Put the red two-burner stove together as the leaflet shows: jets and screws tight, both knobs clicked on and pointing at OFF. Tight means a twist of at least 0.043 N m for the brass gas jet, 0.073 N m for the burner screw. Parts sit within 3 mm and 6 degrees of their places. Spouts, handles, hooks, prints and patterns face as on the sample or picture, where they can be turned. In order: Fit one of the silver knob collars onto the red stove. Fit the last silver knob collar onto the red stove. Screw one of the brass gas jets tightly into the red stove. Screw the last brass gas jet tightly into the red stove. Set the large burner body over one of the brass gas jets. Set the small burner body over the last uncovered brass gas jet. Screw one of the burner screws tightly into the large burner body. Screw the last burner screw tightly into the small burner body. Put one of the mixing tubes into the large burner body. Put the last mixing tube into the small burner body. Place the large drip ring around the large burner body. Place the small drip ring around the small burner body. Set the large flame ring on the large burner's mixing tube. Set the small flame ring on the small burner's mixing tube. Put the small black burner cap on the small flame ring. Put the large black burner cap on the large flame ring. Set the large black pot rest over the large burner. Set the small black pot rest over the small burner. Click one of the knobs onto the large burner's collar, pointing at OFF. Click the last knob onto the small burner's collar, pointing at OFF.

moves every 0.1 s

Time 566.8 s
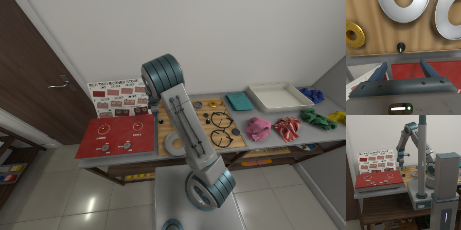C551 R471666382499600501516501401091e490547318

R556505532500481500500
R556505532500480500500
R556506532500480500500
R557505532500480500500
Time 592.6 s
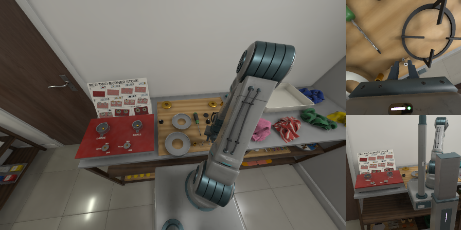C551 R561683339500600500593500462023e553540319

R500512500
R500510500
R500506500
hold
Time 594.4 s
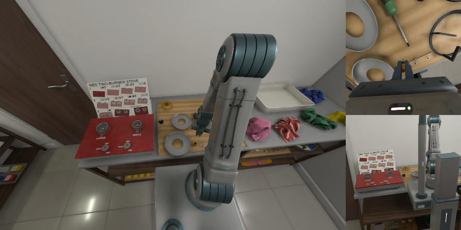C551 R540675345500600500596500472008e534533314

R432493505500490500500
R432493502500491500500
R431492501500491501500
R431492499500490501500
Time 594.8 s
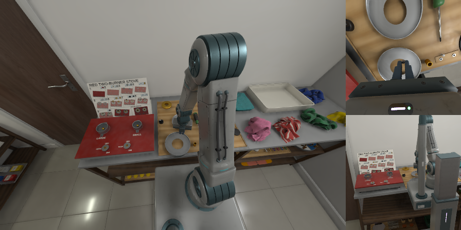C551 R508671347501600500599499487008e518533311

R432492499500490501500
R432493498500490500500
R432493498500491500500e473505497
R431493498500491500500
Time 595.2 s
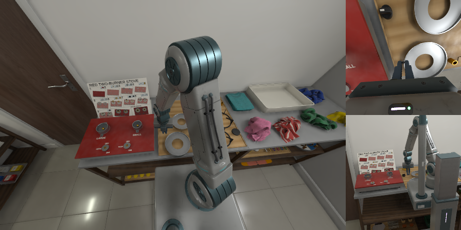C551 R480668347501600500600499500008e506534308

R432492498500491501500
R432492497500490501500
R432492496500490501500
R432493497500490500500
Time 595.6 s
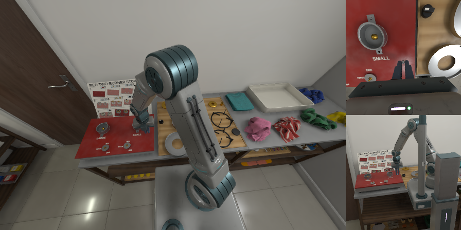C551 R456665346501600500599499512008e494539308

R431493497500491500500
R431492497500491501500
R432492496500491501500
R432492497500490501500
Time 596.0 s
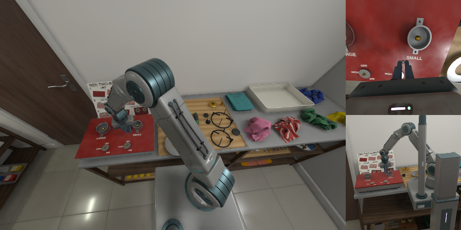C551 R424662345501600500596499527008e481547309

R431493497500490500500
R432493497500490500500
R434493497500491501500
R441497497501492501500
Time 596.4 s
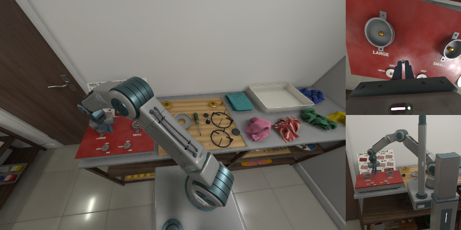C551 R396659343501600499592499540008e467560310

R449502498501493501500
R465512499500495501500
R479519500
R491519500500499501500
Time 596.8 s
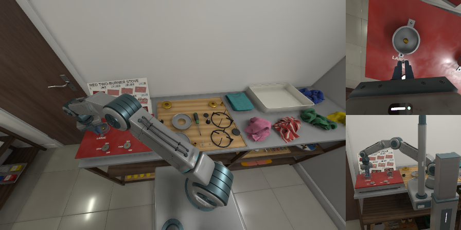C551 R381663343501600500589499546008e457575310

R497514500
R500510500
R501509500
R500506500
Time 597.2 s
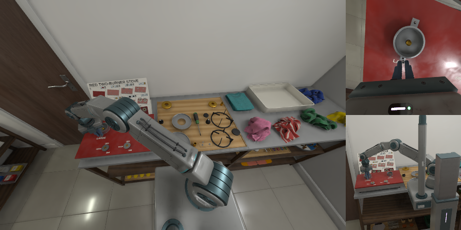C551 R380668343500600500588500547008e455578310

hold
hold
hold
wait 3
R501501501
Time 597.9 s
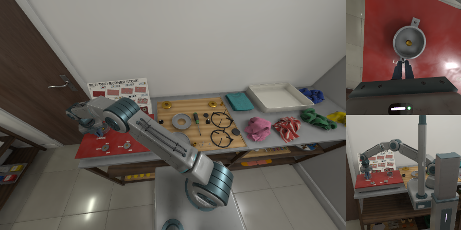C551 R380669343500600500588500547008e455578310

R500503501
R500504501501500500500
R500504500
R501503500
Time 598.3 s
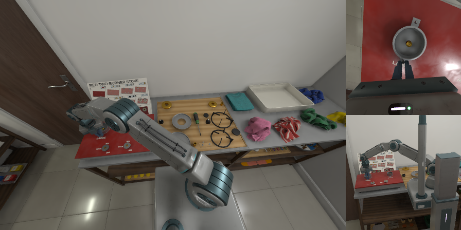C551 R380670343500600501588499547008e455579310

R501503500
R501504500
R500504500
R500505500
